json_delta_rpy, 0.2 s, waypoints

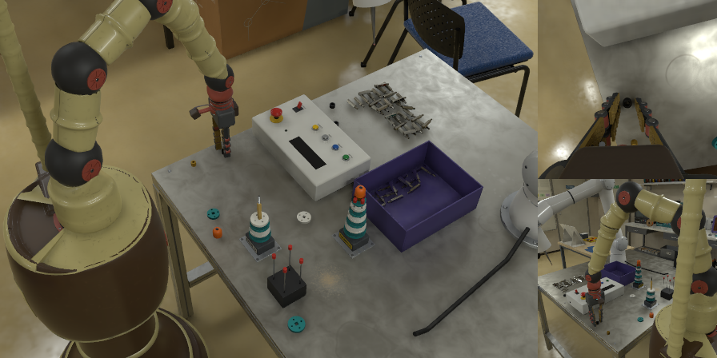R 468 240 25, 0 0 -100, 0 -100 0, 30. Base. Camera 39 -1154 1498, 25 62 -74, 92 -39 -1

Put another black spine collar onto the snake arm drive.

{"arm": {"position": {"x": 0.2, "y": -0.3, "z": 0.4}, "rotation": {"roll": 0.1, "pitch": -0.1, "yaw": 0.0}, "grip": 0.10}}
